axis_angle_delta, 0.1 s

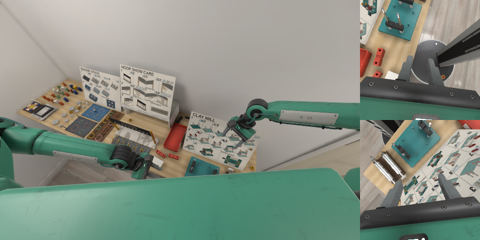R 381 -279 276, -18 25 -95, 87 49 -3, 74. L 262 95 202, -18 -60 -78, -95 30 -1, 30. Base. Camera 127 -6 840, 58 -4 -82, -6 -100 0

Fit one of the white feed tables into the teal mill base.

right position: 4.6 -2.1 3.7; rotation: -0.29 -0.15 -0.94 16.6
left position: 0.0 0.0 0.0; rotation: -1.00 0.08 0.01 0.1
base: 0.0 0.0 0.0
